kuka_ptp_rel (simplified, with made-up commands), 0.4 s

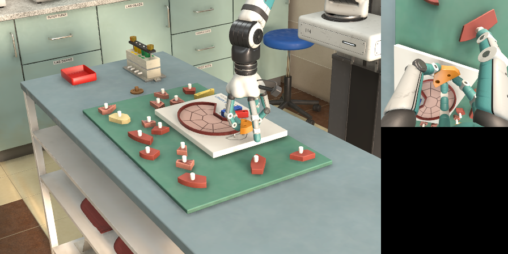R joints -18 39 100 0 41 55, 583 174 924, 0 0 -100, 80 -60 0, 35, tips 0 -25 146, 94 -30 143, 15 21 146, -15 21 146, -93 -30 143. Torso joints 741. Base. Camera 1436 1347 1586, -45 -79 -42, -86 52 -4

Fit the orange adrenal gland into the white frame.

PTP_REL {A1 2.32, A2 -0.33, A3 0.75, A4 0.03, A5 -0.39, A6 33.24}
GRIP(20.2)
